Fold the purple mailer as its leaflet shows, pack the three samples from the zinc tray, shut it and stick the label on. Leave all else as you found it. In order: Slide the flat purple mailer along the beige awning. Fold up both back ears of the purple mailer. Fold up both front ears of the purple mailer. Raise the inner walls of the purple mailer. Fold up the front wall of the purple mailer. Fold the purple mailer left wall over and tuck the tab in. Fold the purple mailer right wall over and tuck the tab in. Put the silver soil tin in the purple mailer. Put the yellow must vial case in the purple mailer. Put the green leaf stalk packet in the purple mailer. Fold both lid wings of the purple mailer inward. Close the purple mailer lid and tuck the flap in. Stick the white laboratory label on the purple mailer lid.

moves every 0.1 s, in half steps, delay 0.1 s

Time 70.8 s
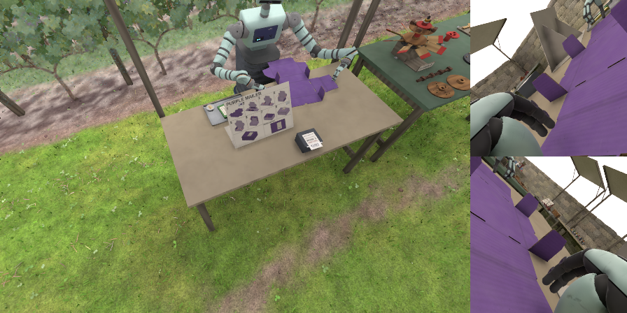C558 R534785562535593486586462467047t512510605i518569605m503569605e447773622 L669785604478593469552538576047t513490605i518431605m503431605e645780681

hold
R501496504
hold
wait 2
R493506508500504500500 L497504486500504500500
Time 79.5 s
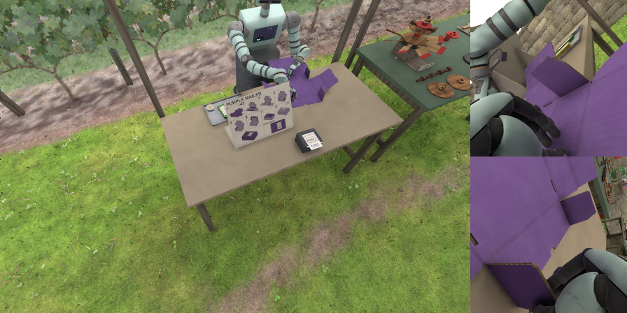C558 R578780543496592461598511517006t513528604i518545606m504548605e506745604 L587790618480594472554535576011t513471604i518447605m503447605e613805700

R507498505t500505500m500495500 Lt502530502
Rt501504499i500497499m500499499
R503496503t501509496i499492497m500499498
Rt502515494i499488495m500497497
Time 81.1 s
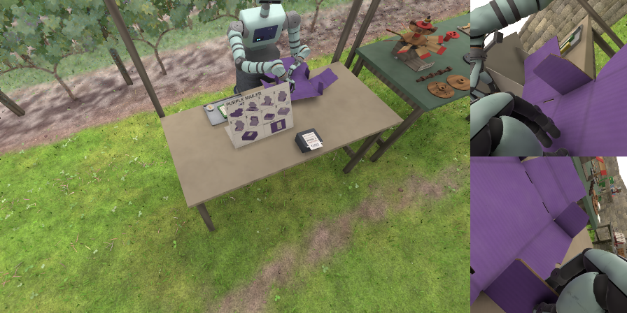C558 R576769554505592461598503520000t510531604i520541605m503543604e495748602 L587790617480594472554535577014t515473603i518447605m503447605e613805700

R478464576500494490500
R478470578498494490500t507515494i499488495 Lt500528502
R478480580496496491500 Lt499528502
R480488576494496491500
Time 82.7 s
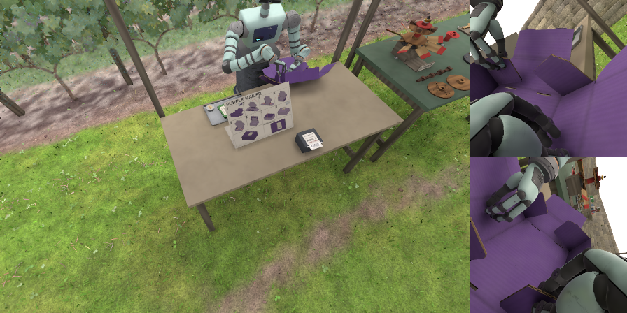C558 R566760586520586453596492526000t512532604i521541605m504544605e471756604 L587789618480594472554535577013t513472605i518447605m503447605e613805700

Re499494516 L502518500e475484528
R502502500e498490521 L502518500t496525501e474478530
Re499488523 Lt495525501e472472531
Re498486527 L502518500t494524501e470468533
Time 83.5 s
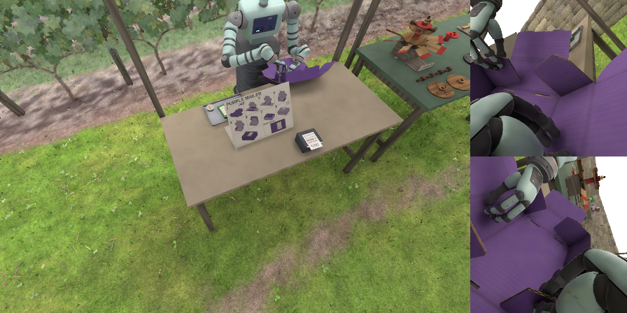C558 R566760586520586453596492526000t511532604i517541605m504544605e470750613 L587789618480594472554535577016t516476603i518447605m503447605e605793709

Re500478529 Lt490519502e480458523
Rt508515494i500489495e500476527 Lt490518501e482458520
R503504497e502476526 L506520499t489518501e483458518
R502504498e501478524 L506518499t489517501e485460517
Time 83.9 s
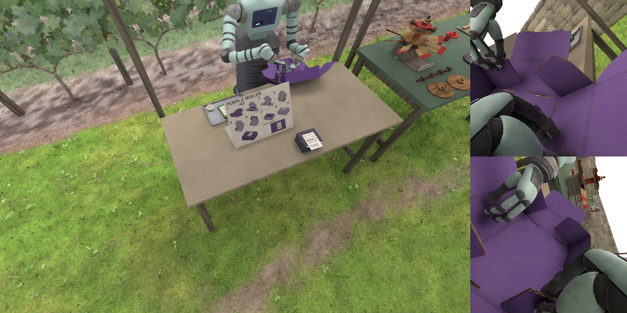C558 R566760586520586453596492526000t510532604i515541605m504544605e470745619 L587789618480594472554535577016t515475604i518447605m503447605e601783713

Re500480520 Le486466513
R502504498e501484516 Lt488516501e490474510
Re501488512 Le493480508
R502502498 L505516497t488515500
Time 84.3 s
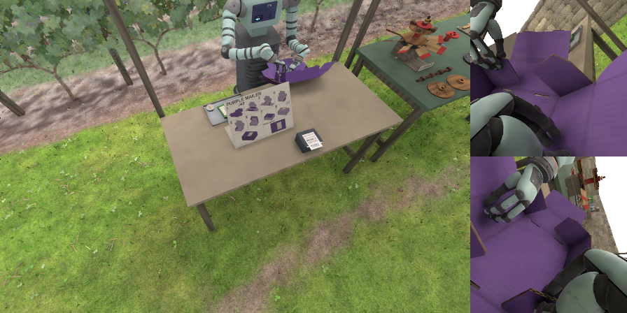C558 R566760586520586453596492526000t511532604i514542605m504544605e470740624 L587789618480594472554534577015t515475605i518447605m503447605e599775715

Re501496506 Lt487515500e497492503
hold
hold
Lt487514501
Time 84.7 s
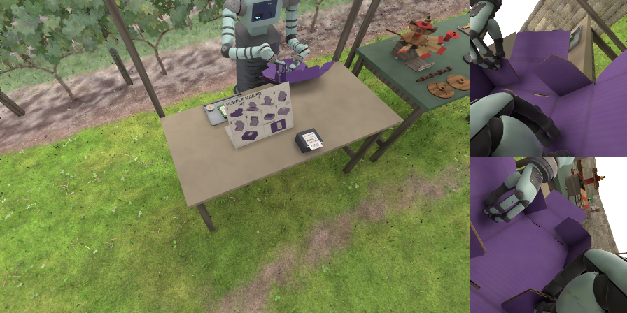C558 R566760586520586453596492526000t511532604i514542605m504544605e470739625 L587789618480594472554534577015t514475604i518447605m503447605e598773716

Lt487514501
hold
R501504504496500499500 Lt486513500
R498508519487500499500 L507514494e511500502
R494514540477500497500 L507512494e519498504
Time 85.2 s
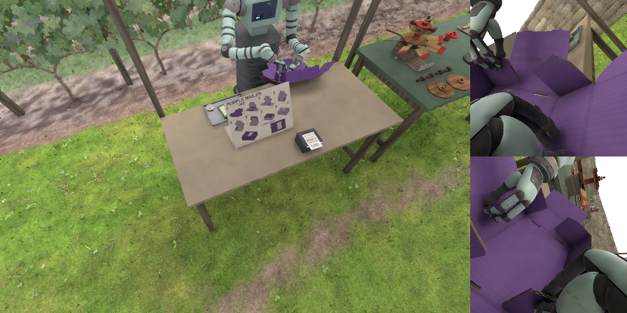C558 R566760587520585452596492526000t511532604i514542605m504544605e470740625 L587789619480594473554534577015t514474604i518447605m503447605e598773716

R491522561466500493500 Le519498504
R487526570459500490500
R487526564461500490500 Lt486513500
R491524551468500493500 Lt487513501
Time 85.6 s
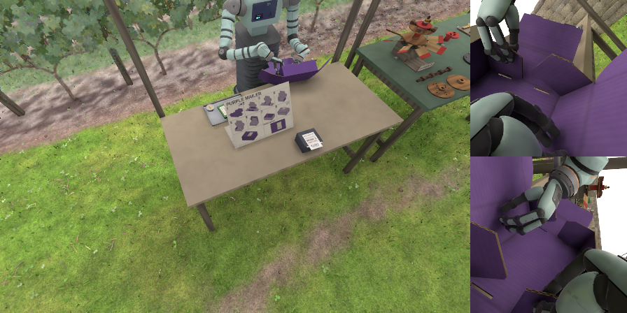C558 R563764598525570433596492528000t512532604i514542605m504544605e463751636 L587789618480594472554534577014t513474604i518447605m503447605e602773716

R493524536477502497500
R496520521485502499500i502486494m500497498
Lt491514501
R501512496
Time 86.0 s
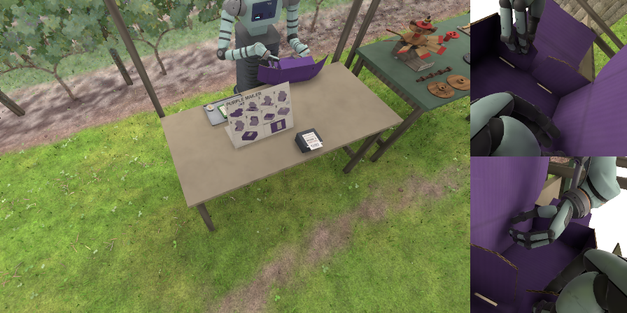C558 R561766607528555421596493529000t512533603i515543605m504544605e459760648 L587790618480594472554534577013t510472604i518447605m503447605e602773716

Lt492515501
Ri498487494 Lt493515501
hold
R503510493 L508500500502502500500t494522500i500494500m500494500e525496503
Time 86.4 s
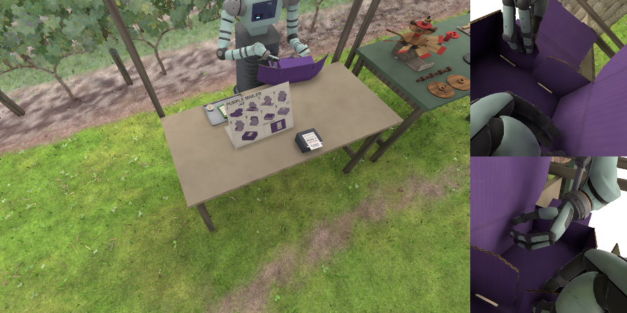C558 R561766607528555421596493529000t512533603i519542606m504544604e459760649 L587790618480594472554534577013t510472604i518447605m503447605e602773716

R502512498 L513480512503506497500t495530499i500489500m500488500e557490506
R500514502 L517458533505512495500t498535498i500486501m500486501e568486510
R499514504 L520438563510520490500t504516499e573480517
L519426578515524486500t506496500m500495500
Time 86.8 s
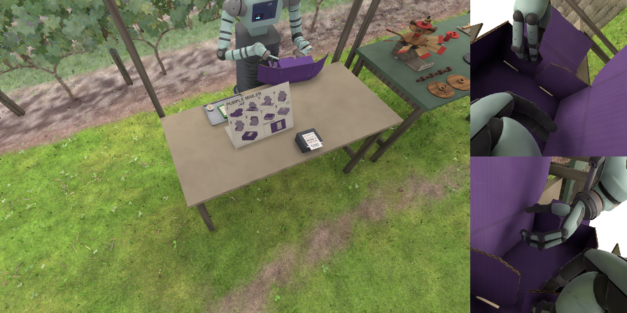C558 R561767608528555421596493529000t512533603i518542605m504544604e459761649 L589784624482596477560530574053t506501604i518436605m503436605e611771718

R498510498 L516416574515526484500t506486502
L512406555514526487500t504488501
L508394527512528489500t502493500e597428438
L503386503512532489500e587412412
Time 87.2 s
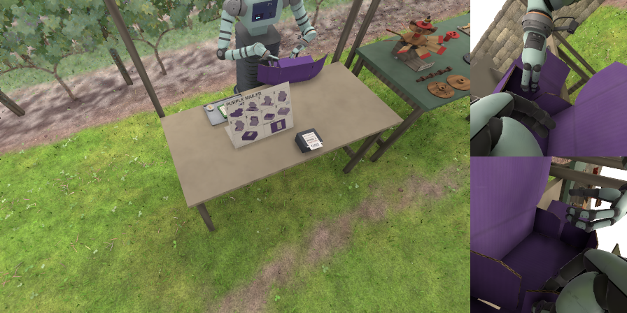C558 R561767609528555421596493529000t513533603i518542605m504544604e458761650 L593765638489599489576515563046t512491605i518433606m503433605e630763718

L499386486510532490500e570400399
L494404460507532492500e537412398
L482442426500530502500e490450398
Rt507514495m500498500 L475474403498528509500e457476405
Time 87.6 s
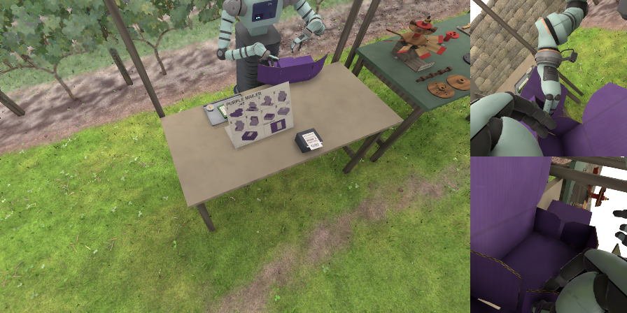C558 R561767609528555421596493529000t513533603i518542605m504544604e458761650 L592744632494600496589507544044t512489604i518433606m503433605e645743698

L474490397496528511500e444484412
L478504415495522507500
L487524448497510503500
L493534475
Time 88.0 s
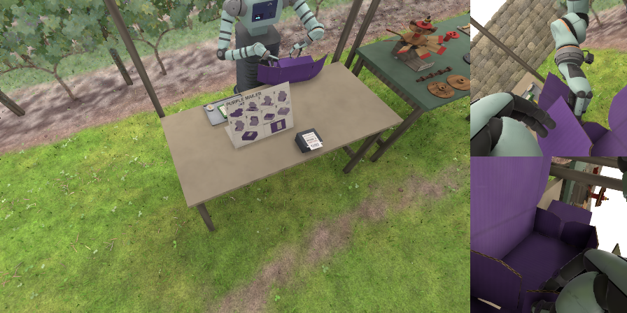C558 R561767608528555421596493529000t513532604i518542605m504544605e458761650 L587744612487599497595513527044t512489604i518433606m503433605e635739679

L498534492
L500528500498500500500
L500528500
L499530496
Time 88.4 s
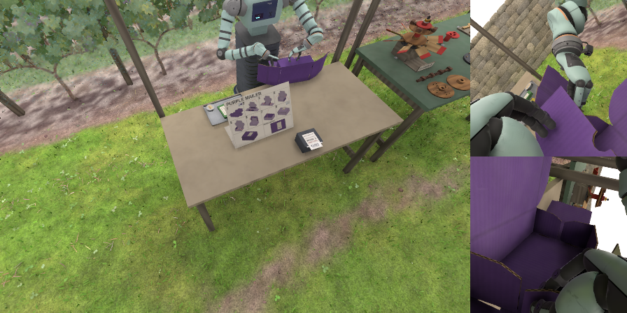C558 R561767609528555421596493529000t515532604i519542605m504544605e458761650 L587749611487599496596514526044t516489604i518433606m503433605e632741678

Lt495500501
L501528494
Lt493500502
hold
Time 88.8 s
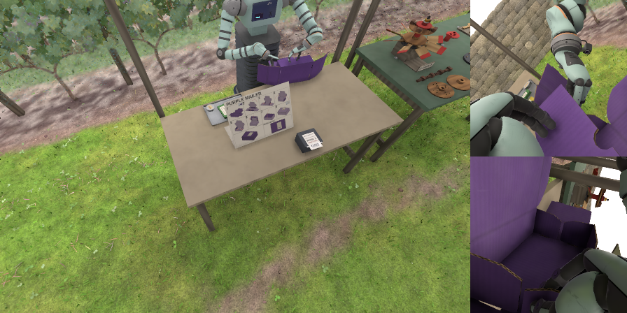C558 R561767610528555421596493529000t515532604i519542605m504544605e458761650 L587749611489599496596512527044t517488603i518433606m503433605e632741678

Lt492501501
R501502494500500500500t504514495i498486494 Lt491501501
Lt490501500
hold
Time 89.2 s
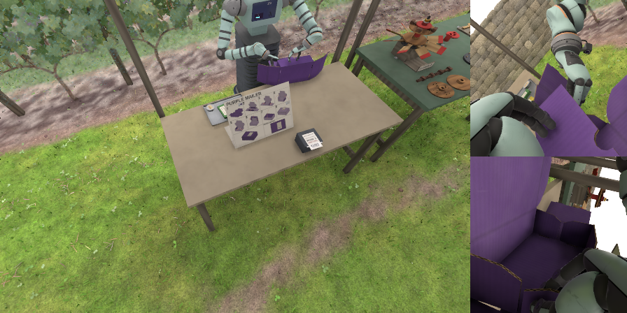C558 R561767610528555421595493529000t515533604i517543606m504545605e458761651 L587749611489599496596511527043t516488605i518433606m503433605e632741678

Lt489501500
R501500494
R501500496t504514494m500497498 Lt488502500
hold
Lt488502500
Lt487502500
Rt503512495i502487494m500498499
Rt501505498i501495498m500499499 L501528494t486502500
R499500496t500499500i500501500m500501500 L501526494
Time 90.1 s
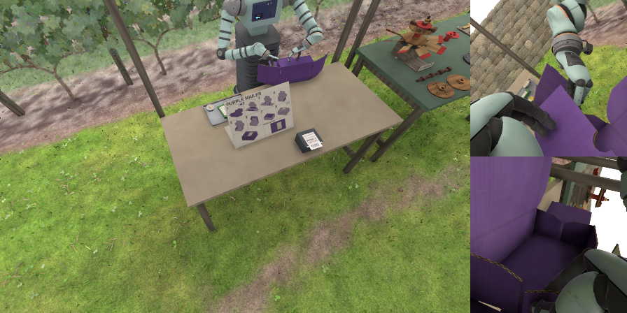C558 R561768610528555421596493529000t514532604i515542605m504544605e459761651 L587749611489599497596511527044t515488605i518433606m503433605e632740678

R497496503m500501500 L501524496t486502499
R493488514502500502500t501498500i499501500m500502500 L503524495
R486470532505500503500t500497500i499501500m500502500 L503524495
R477450546511500504500t500495500i499504499m500505499 Lt491502499
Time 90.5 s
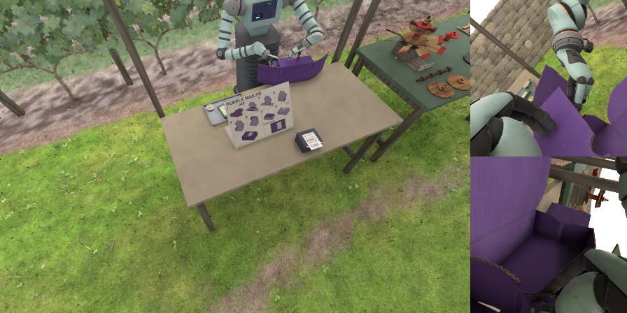C558 R560766611528555421596493529003t513531604i514545606m503547605e458761651 L587749611489599496596511527044t510488605i518433606m503433605e632740677

R471432547530500508500t500490500i500513499m500510499 Lt494503499
R468420540550498516500t500485501i501517500m500515500
R448428524552494511500t499481501i502519500m500517500 Lt504504501
R426444508539492502500t499480500i502518500m500518500e435444465 Lt509503502
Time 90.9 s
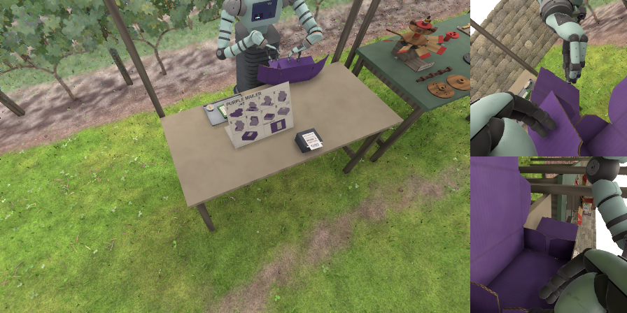C558 R553753622524573435596493528021t513522604i514555605m503557605e459757645 L586749611489599495596512527043t499488603i518433606m503433605e632740678

R406462492529490494500t500483500i503517500m500516500e401456507 Lt512504502
R399476477520488488500t500490500e388466542 Lt514504503
R406490453511488483500t500496500e406480559 Lt515504502
R419504429502488481500e437496561 Lt512503502
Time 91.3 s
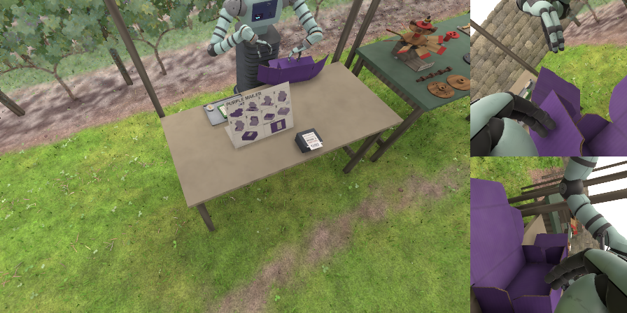C558 R534745622530584455593484533062t513502605i517576606m503576605e440748645 L587749610489599495596512526044t505489603i518433606m503433605e632741678

R429512415497488478500e463506549 Lt507502501
R434516410495490478500e487510534 Lt500501501
R456540421488486474500e519536533 Lt497502501
R485568438477480468500e550560534
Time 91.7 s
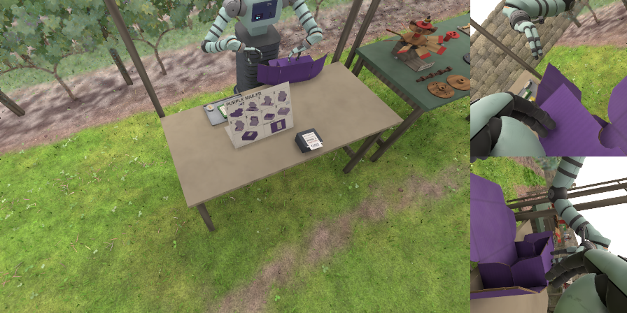C558 R519747605547578459586470542064t513501605i517578606m503578605e431748655 L587749611489599496596512527045t520489604i518433606m503433605e632741678

R505576458475482469500e564562529 Lt495502501
R515570474478486474500e560550520 Lt493502501
R515544486485492487500e537528510 Lt492501501
Re515510503 Lt491501501
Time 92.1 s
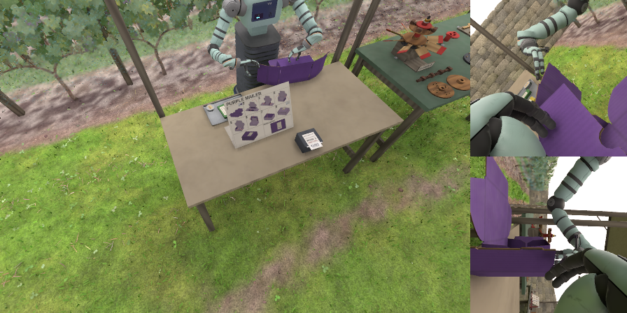C558 R518761595569557457570460559064t513501605i517578606m503578605e442760661 L586749611489599496596512527045t520490604i518433606m503433605e632741678

R502500498500500500500 Lt489501500
Lt489501500
R502500498 Lt489501500
Lt489501500
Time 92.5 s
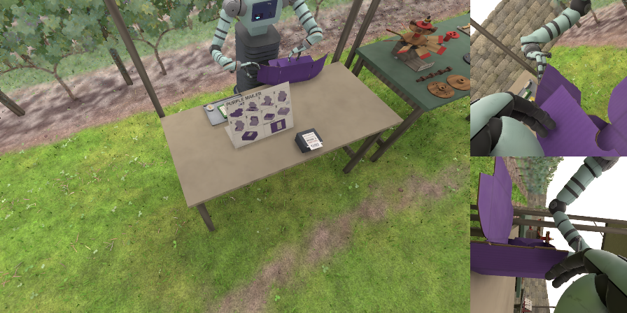C558 R519763595571555456568460561064t513501605i517578606m503578605e444761662 L587749611489599496596512527044t516489605i518433606m503433605e632740678

Lt489501500
R503500497
R505502495 Lt489501499
R505502495
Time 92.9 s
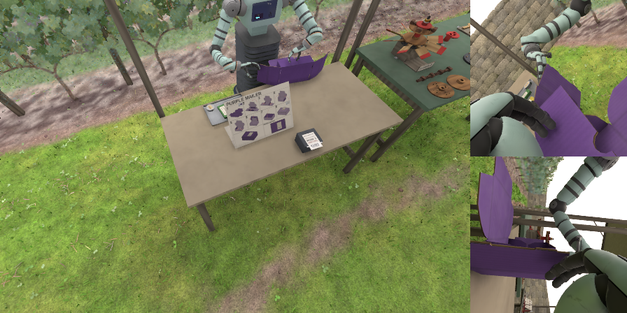C558 R519763595571555456569460561064t513501605i517578606m503578605e444761662 L586749611489599496596512527044t514489605i518433606m503433605e632740678

hold
R503500497
hold
Lt495501500
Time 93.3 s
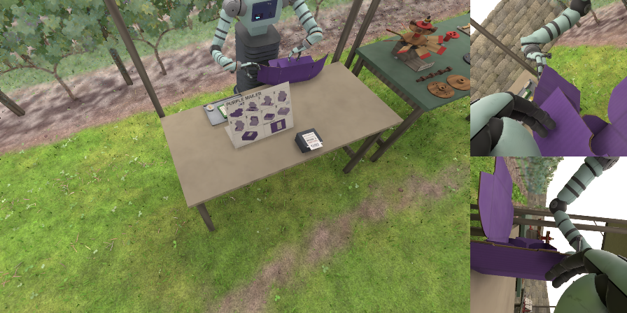C558 R520763595571555456569460561064t513501605i517578606m503578605e445761661 L587749611489599496596512527044t509489604i518433606m503433605e632740678

hold
Lt498501501
R509508496498498498500 L502522498t499501501
R522518497493498495500 L502520498t500501501
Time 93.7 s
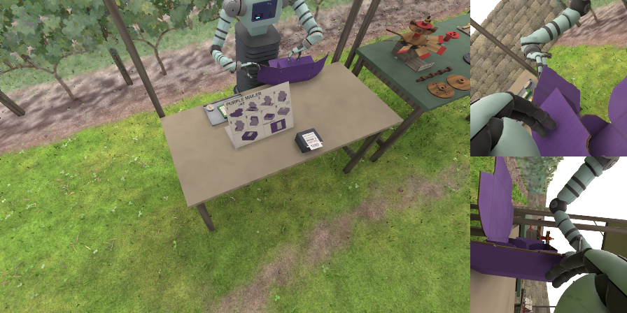C558 R520763595571555456569460561064t513501605i517578606m503578605e445761661 L587749611489599496596512527044t508489603i518433606m503433605e632740678

R534518513493498495500 L502518498t501501501
R544510535497496497500 Lt501501501
R549504549499496496500 Lt501500501
R548500553
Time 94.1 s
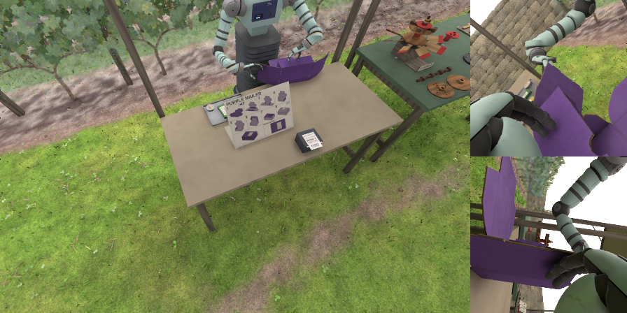C558 R526767598574551456566460564064t513501605i517578606m503578605e449765664 L587749610489599496596512527044t511489604i518433606m503433605e632740677

R548500551500498498500 L502516500t498500501
R551500548499496496500
R555502539499496496500 Lt495500500
R562502532497494497500
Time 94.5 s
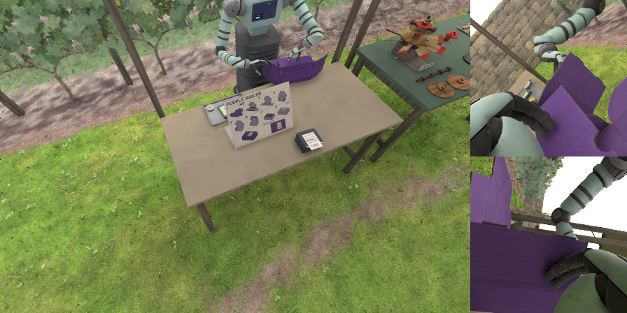C558 R537767610576549457564459565064t513501605i517578606m503577605e454769671 L587749610488599496596512527044t516489605i518433606m503433605e632740677

R566506523490492494500 Lt493500500
R569512516484492491500 Lt493500500
R567514508478494491500e547510502 Lt492500500
R564518501472496492500e533502491
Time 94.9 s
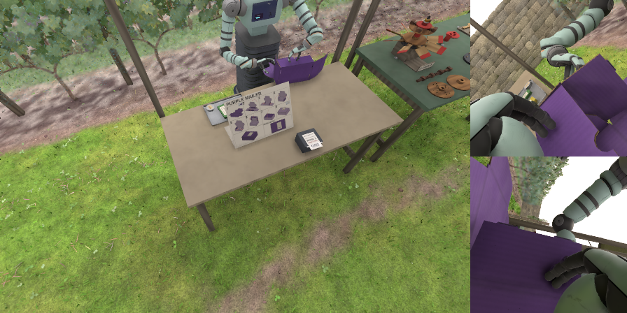C558 R551768615580542457558461571063t513501605i517578606m503575605e463771673 L587749610488599496596512527044t515489605i518433606m503433605e632740677

R556516494474498493500m501506502e521498481
R545512490481500496500m501509502e514496479 Lt501490500
R527508492490500500500e507498484 Lt503488500
Rm500504501e503498493 Lt505487500
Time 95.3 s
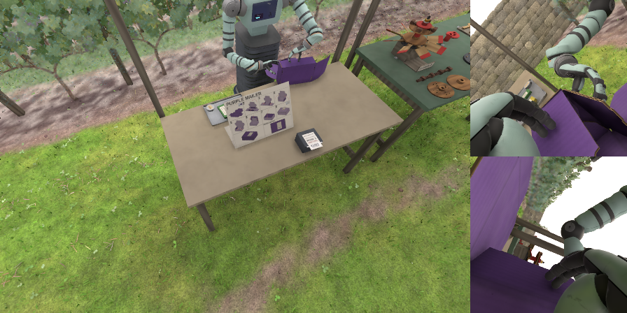C558 R562771615584528453554471579064t513501605i517578606m504578605e468772671 L587749610489599496596512527052t506497604i518433606m503433605e632740678

Lt506486500
R500498498500502500500m499499500 Lt507485500
Lt507484500
Rm498497500 Lt508483500
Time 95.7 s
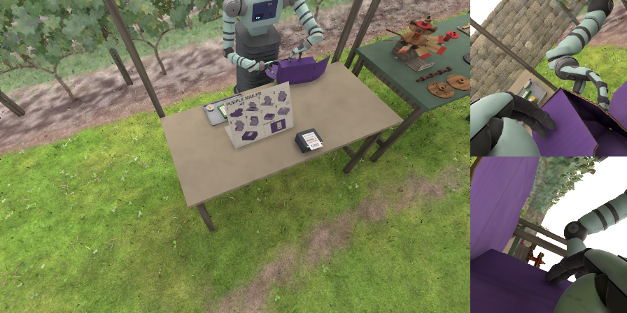C558 R564772615584528453554472580066t513501605i517578606m505582606e469771670 L588749610489599496596512526051t507495604i518433606m503433605e632740678

Rt500501500m499499500 Lt508483500
R505502495497512505500t500505500i500497500m499495500e497500503 Lt508485499
R515506493494524510500e494502510 Lt507488499
R514504491492532510500i500497500m499500500e500506518 Lt506491499
